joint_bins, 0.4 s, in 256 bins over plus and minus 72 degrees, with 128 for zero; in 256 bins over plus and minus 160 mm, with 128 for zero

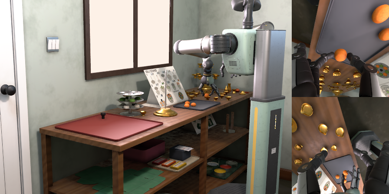R joints 127 59 -132 107 -76 15 -46, 489 -386 201, -1 0 -100, -100 0 1, 69, tips 0 -44 145, 23 102 129, 0 43 146, -23 100 131. L joints 86 0 -100 92 -71 -13 40, 467 -125 82, 14 -17 -98, 76 65 0, 31, tips 0 26 145, 23 -91 138, 0 -23 146, -23 -87 140. Torso joints 731. Base. Camera -1314 1949 532, 76 -63 -17, -64 -77 0

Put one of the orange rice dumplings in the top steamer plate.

128 128 128 128 128 128 128 140 128 128 128 128 128 128 128 128 128 128 128 128 133 158 132 150 126 132 116 33 128 126 128 128 127 127 128 128 128 128 128 128 128 128 128 128
